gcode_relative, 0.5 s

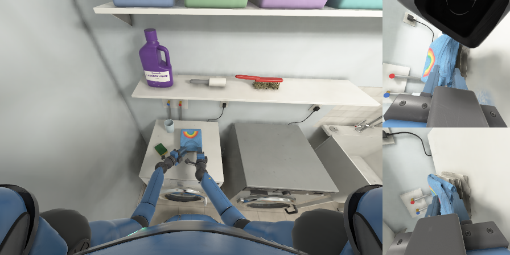R 564 -59 89, 91 0 -40, -40 1 -91, 30. L 565 48 91, 73 -59 -34, -42 0 -91, 30. Base. Camera 107 0 912, 63 0 -77, 0 -100 0

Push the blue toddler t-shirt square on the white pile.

T1 G91 G1 X-1.0 Y0.1 Z3.5 A0.0 B0.6 C0.1 S25.6
T2 G91 G1 X-1.7 Y0.1 Z2.1 A0.0 B0.0 C0.0 S26.0
